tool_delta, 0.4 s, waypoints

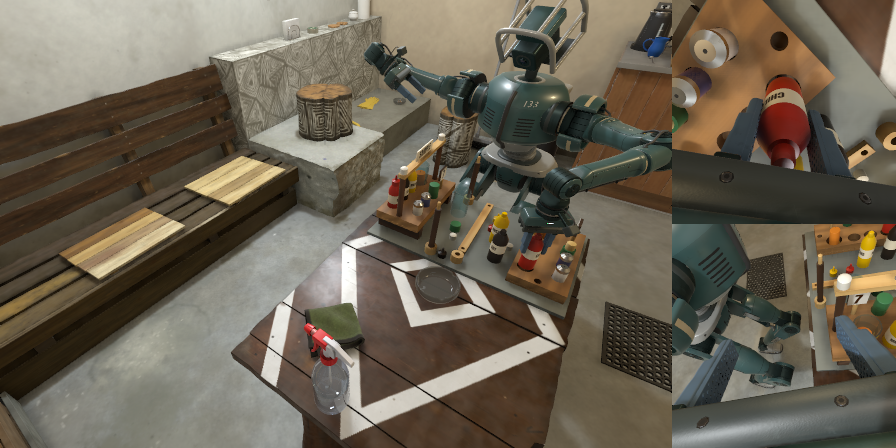R 278 444 1281, 72 57 -40, -49 0 -87, 92. L 518 672 712, 0 100 0, -99 0 12, 40. Base. Camera 784, -2 63 78, 100 3 0

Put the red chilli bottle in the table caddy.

L500500511500500500495 B500500500
